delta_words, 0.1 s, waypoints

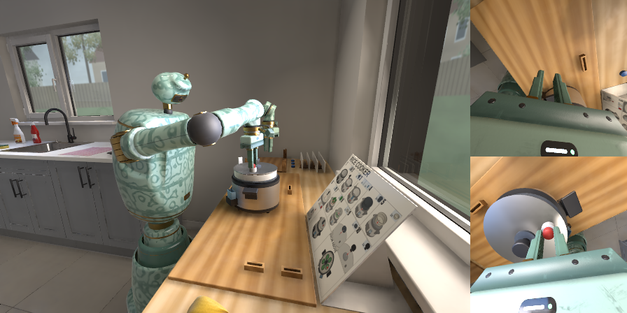R 64 237 823, 0 100 0, -53 0 -85, 21. L 172 244 1126, 0 100 0, 65 0 -76, 20. Base. Camera 457, -1 24 97, 100 3 0

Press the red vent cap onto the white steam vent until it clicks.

R right 1 down 3 tipaway 0 open 11 L left 1 near 1 tipaway 0 B500499500
